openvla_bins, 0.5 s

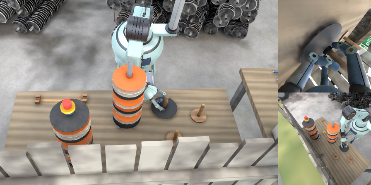R 131 74 1593, 68 66 33, 61 -24 -76, 44, tips 0 28 102, 26 15 149, -27 15 148. Base. Camera 1335, 7 -59 -80

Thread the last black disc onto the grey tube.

128 128 128 128 128 128 37 128 128 128 117 121 125 138 122 126 128 128 128
